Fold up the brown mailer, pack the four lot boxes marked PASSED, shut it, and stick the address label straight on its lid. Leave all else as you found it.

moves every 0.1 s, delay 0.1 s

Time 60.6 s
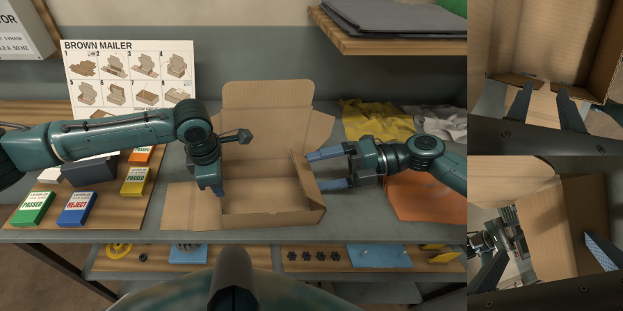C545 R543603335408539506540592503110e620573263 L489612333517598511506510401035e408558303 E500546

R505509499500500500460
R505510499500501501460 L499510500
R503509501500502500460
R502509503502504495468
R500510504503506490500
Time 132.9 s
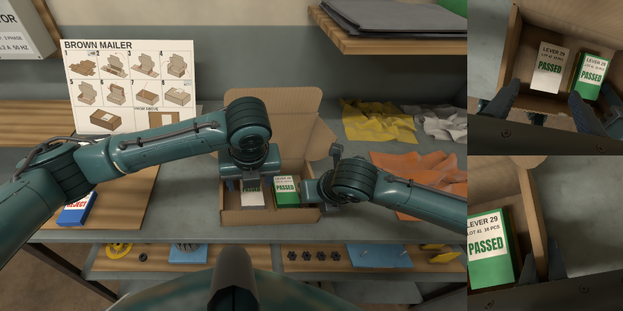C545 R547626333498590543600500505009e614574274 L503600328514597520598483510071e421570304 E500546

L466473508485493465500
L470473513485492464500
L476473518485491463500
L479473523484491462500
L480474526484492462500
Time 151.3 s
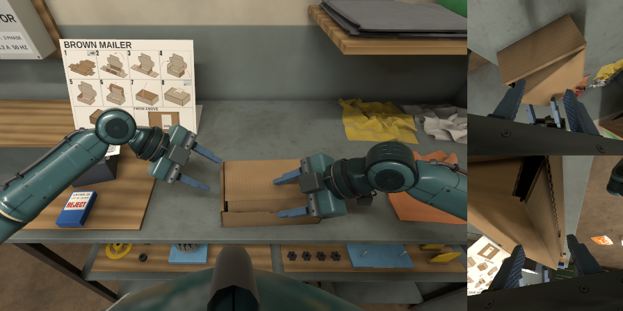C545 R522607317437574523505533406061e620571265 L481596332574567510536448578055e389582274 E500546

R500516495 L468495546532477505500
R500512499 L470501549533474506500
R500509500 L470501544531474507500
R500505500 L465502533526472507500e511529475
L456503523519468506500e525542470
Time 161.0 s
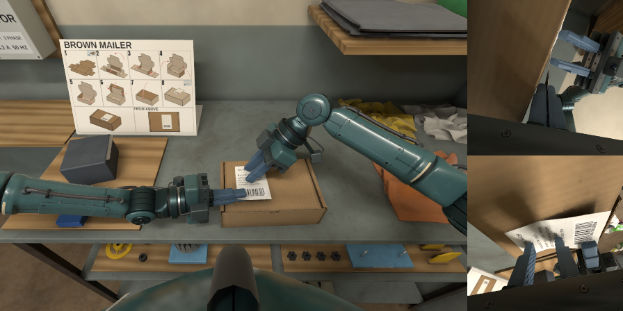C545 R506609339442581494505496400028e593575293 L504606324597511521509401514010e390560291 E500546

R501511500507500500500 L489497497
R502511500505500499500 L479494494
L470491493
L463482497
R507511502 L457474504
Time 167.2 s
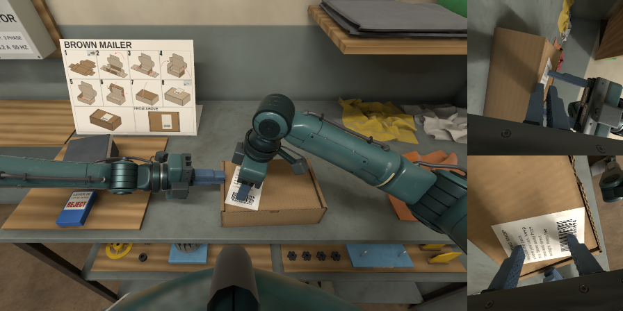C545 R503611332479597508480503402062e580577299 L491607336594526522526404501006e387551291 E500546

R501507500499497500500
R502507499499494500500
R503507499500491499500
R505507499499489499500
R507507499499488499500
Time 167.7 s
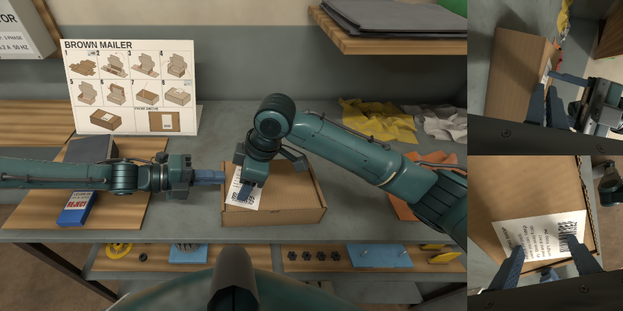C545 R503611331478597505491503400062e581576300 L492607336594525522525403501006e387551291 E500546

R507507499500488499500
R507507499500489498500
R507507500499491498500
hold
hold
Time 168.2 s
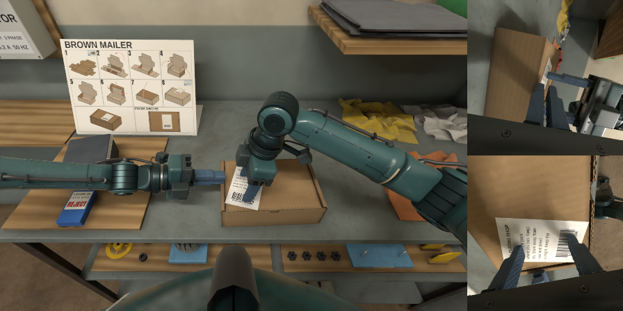C545 R504611331477597501508503400062e582575300 L491607336594525522525403501006e387551291 E500546

R505507501
hold
R506506500500500498474
R515500494500503496500
R527493487500508494500
R537492479500512492500
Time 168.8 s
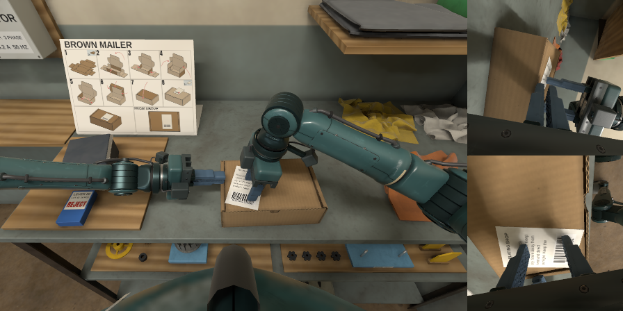C545 R510609327482598503502503400038e586575298 L491607336594525522525403501006e387551290 E500546

R544497473500514490500
R545501472499515490500e527506478 L500509500
R543502473499514491500e512530469
R531502481499511493500e501536472
R515502491e497520486
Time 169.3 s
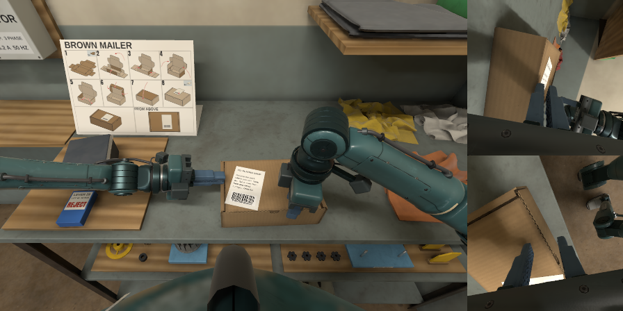C545 R532609314499600505478505402036e596583285 L491608336594525522526403501006e387551291 E500546

Re498505497
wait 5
R500501501
hold
hold
R492498505500480500500e503482513
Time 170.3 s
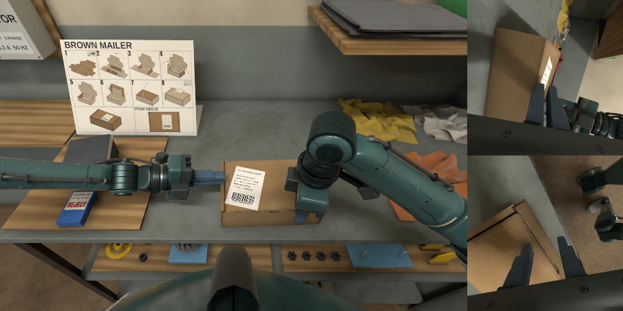C545 R533609314500600505478505403036e595585285 L491608336594525522526403501006e387551291 E500546

R484496508499461499500e504463526
R483495509499454499500e503457527
R483495509498454499500e497464523
R483495509498454499500e491470521
R482496509498454499500e487479518
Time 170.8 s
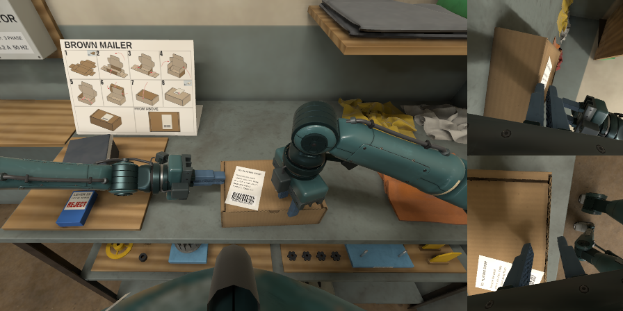C545 R525607317500600502547502412036e594566298 L491608336594525522526403501006e387552291 E500546

R483497507499454499500e485488514
R482498506499453499500
R482499506499453499500
R483500506500454499500
R483501505500454499500
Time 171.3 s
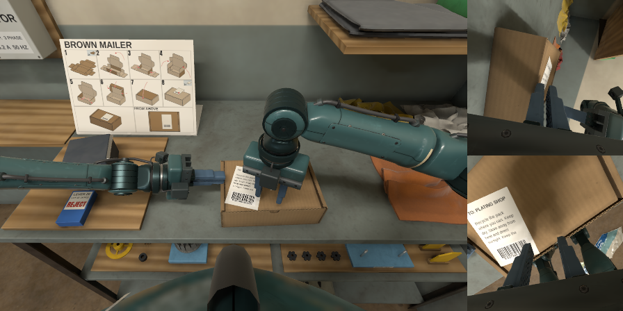C545 R515605320501600501598500480036e586561304 L491607336594525522526403501006e387551291 E500546

R483502504500453499500
R483504503500453499500
R483505502501454498500e486493507
R483505502501454498500e485492507
R482505502501453499500e485494506
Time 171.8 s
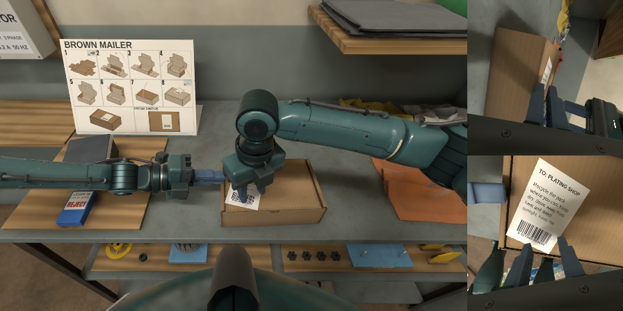C545 R505607322502600503579497562036e577558308 L491608336594525522526403501006e387551291 E500546

R483506501501454499500e486496505
R484505501501457499500
R490503501500473499500
R497501501500490500500
R500501501
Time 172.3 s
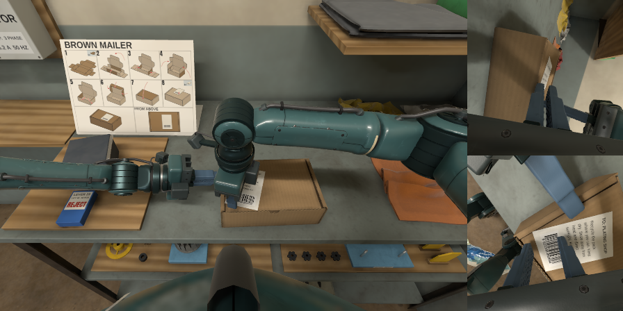C545 R498609322501600505523495597036e571556310 L491608336594525522525403501006e387551291 E500546

hold
R500502501
R498505502500501500500
R497508503
R497507503
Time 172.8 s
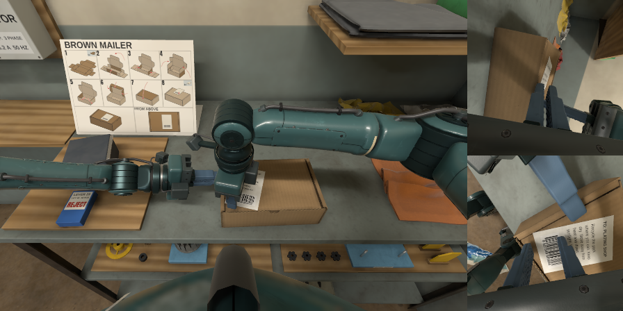C545 R497610322501600506523494597036e571557310 L491608336594525522526403501006e387551291 E500546

R499506502
R500504501
R500504500
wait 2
R501504501
R502503502
R503503503
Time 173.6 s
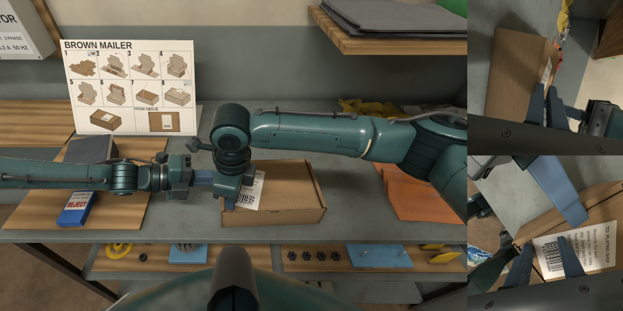C545 R497612323500600505523495597036e570558310 L491608336594525522526403501006e387551291 E500546

R503503504
R503503506500501499500
R503503507
R503503506
hold
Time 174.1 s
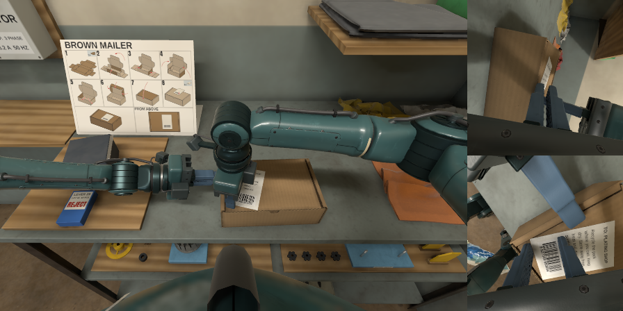C545 R497612324500600504523496597037e571558310 L491608336594525522526403500006e387551291 E500546

hold
R503502505
R503501505
R502499505
R502498505
R501498502
R500497501
hold
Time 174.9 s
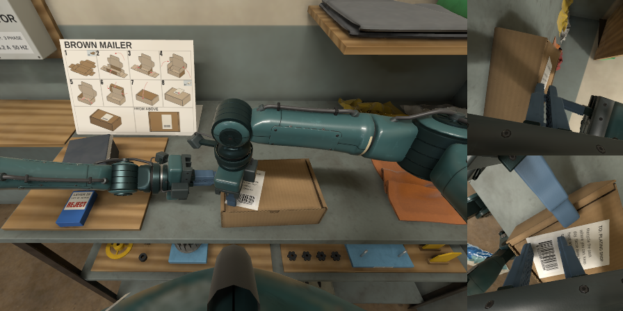C545 R498611325501600505524495597036e571557310 L491608336594525522526403501006e387551291 E500546

R500500501
hold
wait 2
R499501497
R498502493
R498504494
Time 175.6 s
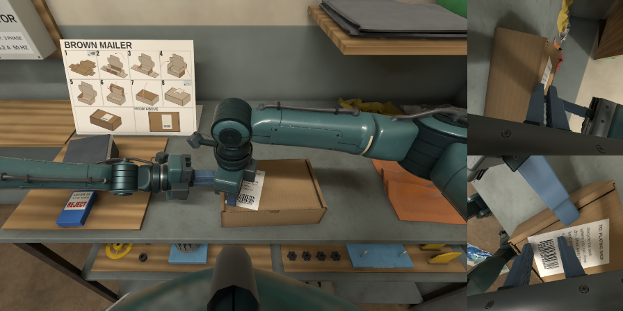C545 R497611323501600505524495597036e571557310 L491608336594525522526403501006e387551291 E500546

R499506498
R500506501
R500504502
R501504504
R501504506
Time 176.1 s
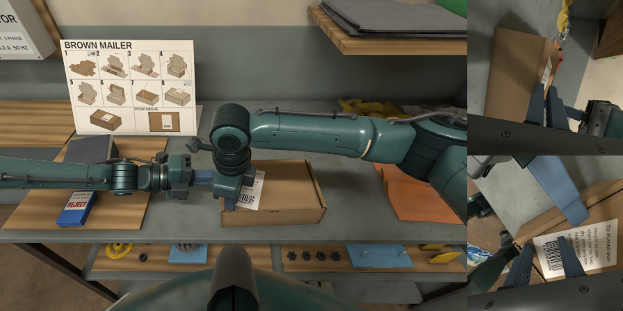C545 R497612323501600505523495597036e570558310 L491608336594525522526403501006e387551291 E500546

R502503508
R502503509
R503504510
R503503510
R503503511
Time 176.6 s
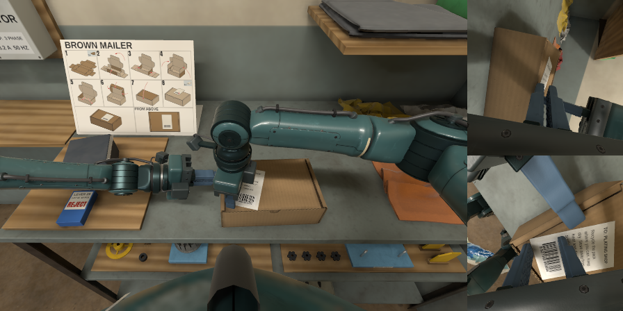C545 R497612324500600503523497597037e570558310 L492607337594525522526403500006e387552291 E500546

R504503512
hold
R504504510
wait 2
R503503509 L499512498
R503503508 L499514498
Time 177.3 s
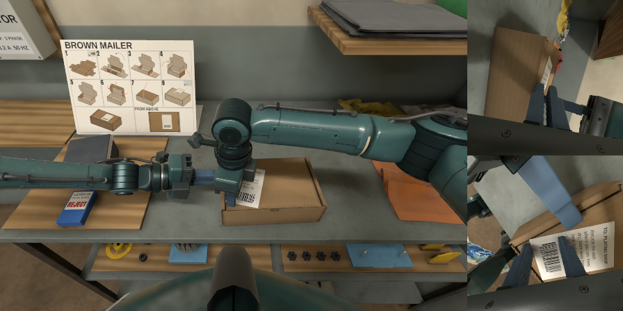C545 R497612325500600503523497597037e570558310 L492608337594525523526403500006e388552291 E500546

R503502508
R503501508
hold
R503501508
R503501508
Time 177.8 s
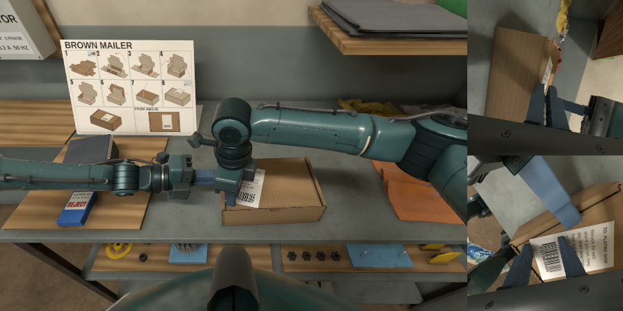C545 R497611325500600503523497597037e570558310 L492608337594524522525403500005e388552291 E500546

R503500508
hold
hold
hold
R502503504
R501505502 L498511498
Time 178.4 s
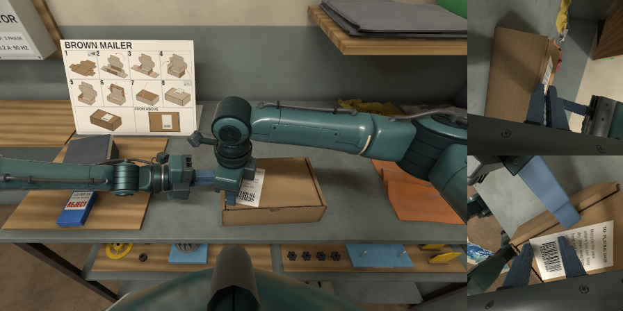C545 R497611325500600504523496597037e570558310 L492608337594524522525403500005e388552291 E500546

R501506500 L499503500498501503500
R501506500 L502495503498502504500
R501504500 L509494505497505510500
L514497505497507515500
L510503503498505511500
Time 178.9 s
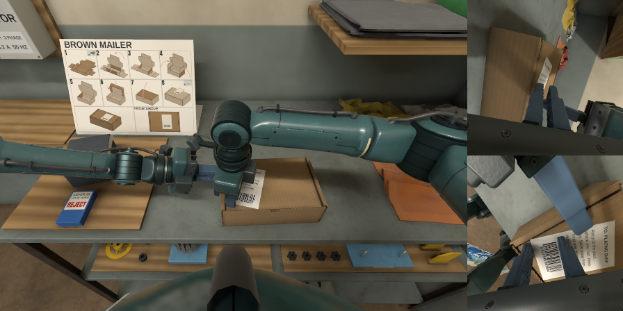C545 R497612324500600505523495597036e570558310 L495606338592537515537407502007e393541297 E500546

L503509501
R500504501 L499511500
L500508500
L500508500
hold
